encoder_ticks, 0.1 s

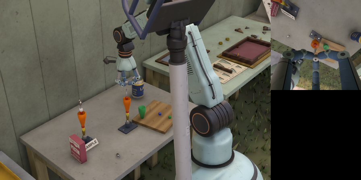R joints 2 17 99 0 57 81, 475 -15 252, 0 0 -100, 13 -99 0, 11, tips 0 -14 132, 12 7 132, -12 7 132. Torso joints 287. Base. Camera -665 917 1119, 65 -56 -52, -66 -75 -2
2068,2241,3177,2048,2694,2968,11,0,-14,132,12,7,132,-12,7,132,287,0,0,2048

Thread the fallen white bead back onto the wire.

2067,2244,3179,2048,2689,2968,0,0,-12,130,9,5,130,-9,5,129,287,0,0,2048
